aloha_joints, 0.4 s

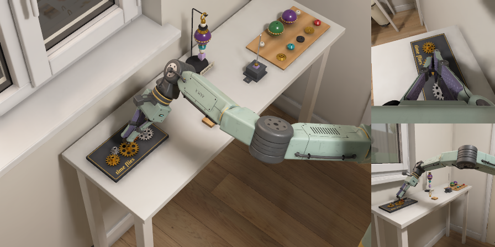R joints -71 108 106 78 112 79 -95, 747 500 79, 7 68 -73, 99 -11 0, 3. Torso joints 600. Camera -230 1038 1541, 49 -37 -79, -59 -80 1
[-1.232, 1.881, 1.858, 1.355, 1.963, 1.379, -1.661, 0.03, 0.600]

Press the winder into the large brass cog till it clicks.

[-1.230, 1.872, 1.870, 1.361, 1.978, 1.376, -1.676, 0.00, 0.600]
